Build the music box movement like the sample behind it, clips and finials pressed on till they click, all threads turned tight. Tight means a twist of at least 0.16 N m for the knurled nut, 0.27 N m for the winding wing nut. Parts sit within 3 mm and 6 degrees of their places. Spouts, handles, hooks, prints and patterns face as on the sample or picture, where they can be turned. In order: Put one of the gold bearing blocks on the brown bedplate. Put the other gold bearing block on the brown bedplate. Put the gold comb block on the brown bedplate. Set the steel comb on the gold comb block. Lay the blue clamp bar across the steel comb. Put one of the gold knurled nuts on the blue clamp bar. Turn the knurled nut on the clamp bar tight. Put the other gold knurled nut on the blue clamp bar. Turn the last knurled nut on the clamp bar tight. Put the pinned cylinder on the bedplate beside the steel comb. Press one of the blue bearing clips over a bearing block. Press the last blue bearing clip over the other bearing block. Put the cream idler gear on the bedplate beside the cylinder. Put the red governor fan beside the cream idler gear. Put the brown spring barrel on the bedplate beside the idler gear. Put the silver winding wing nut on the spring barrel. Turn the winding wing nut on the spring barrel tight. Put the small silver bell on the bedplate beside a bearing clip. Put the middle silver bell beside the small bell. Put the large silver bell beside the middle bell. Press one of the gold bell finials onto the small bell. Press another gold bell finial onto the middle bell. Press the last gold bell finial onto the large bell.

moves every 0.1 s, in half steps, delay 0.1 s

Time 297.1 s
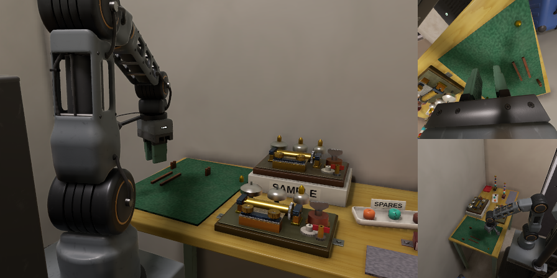C515 R458571464501600500434501575025e451485389

R409534529501488502500
R425558524501488502500
R455576514501488502500
R482578504501488502500
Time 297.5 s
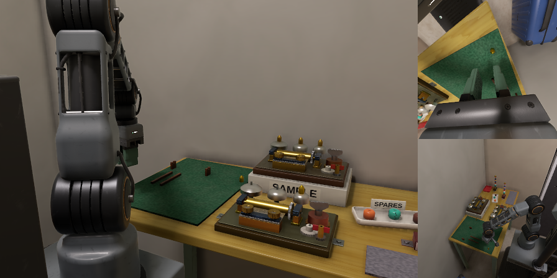C515 R440580470501600500427500569025e449486399

R497560502501492502500
R500536500500494500500
R500516500
hold
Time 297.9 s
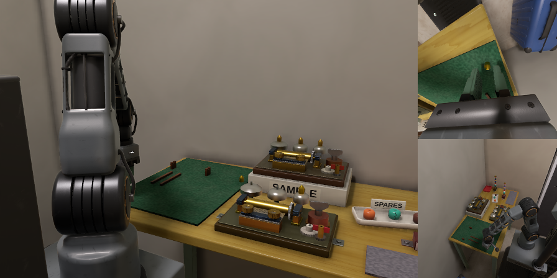C515 R439591470501600500423500564025e448488405

hold
hold
R500506500
R500514500
R501526502
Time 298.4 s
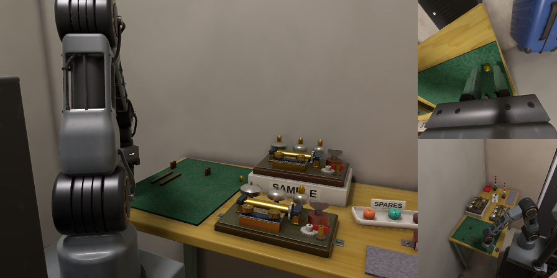C515 R439592470501600500423500564025e448488406

R501532502
R502528499
R502518499
R500508500
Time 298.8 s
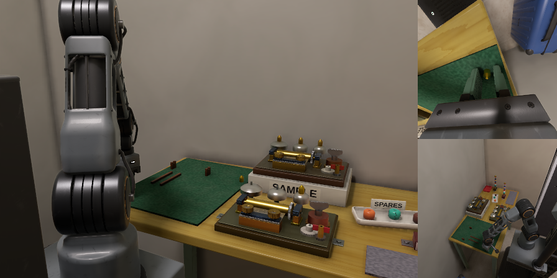C515 R439598470501600500423500564025e447490410

hold
hold
R500498500501500502482
hold
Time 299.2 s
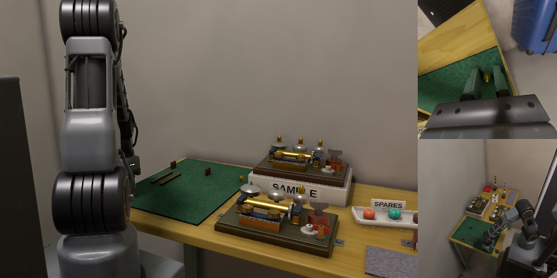C515 R439599470500600501423500564025e447490410

hold
hold
hold
hold
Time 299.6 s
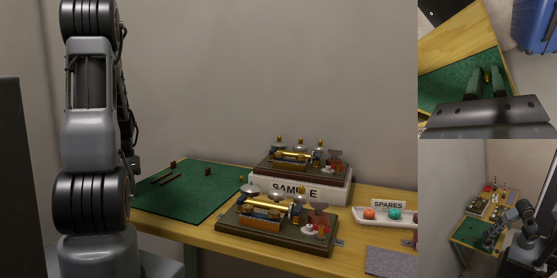C515 R439599470500600501423499564013e447490410

hold
R500490500
R500474500
R500450500
